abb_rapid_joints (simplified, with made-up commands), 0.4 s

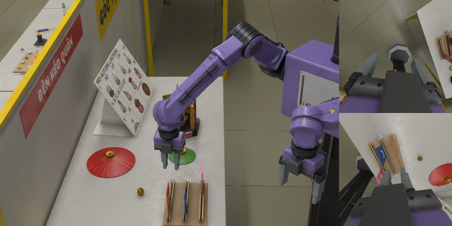R joints 133 -11 -15 82 40 -66 -32, 580 -273 193, -1 -1 -100, 57 -83 0, 29. L joints 145 25 38 90 -14 -90 62, 528 181 327, 0 0 -100, 0 -100 0, 94. Torso joints 815. Base. Camera 1454 718 1239, -56 -63 -54, -73 69 -5
T_ROB_R: MoveAbsJ [133.5,-10.5,-15.4,81.6,39.7,-66.1,-32.3], v10, fine, tool0;
T_ROB_R: g_MoveTo 28.8;
T_ROB_L: MoveAbsJ [144.5,25.3,37.8,89.9,-13.9,-90.3,61.6], v10, fine, tool0;
T_ROB_L: g_MoveTo 94.0;
Set_torso [814.5];
Set_base [0.0,0.0,0.0];

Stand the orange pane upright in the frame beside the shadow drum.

T_ROB_R: MoveAbsJ [124.7,-9.2,-13.8,70.0,38.0,-67.3,-34.6], v150, fine, tool0;
T_ROB_L: MoveAbsJ [144.5,25.2,37.8,89.9,-13.8,-90.4,61.6], v10, fine, tool0;
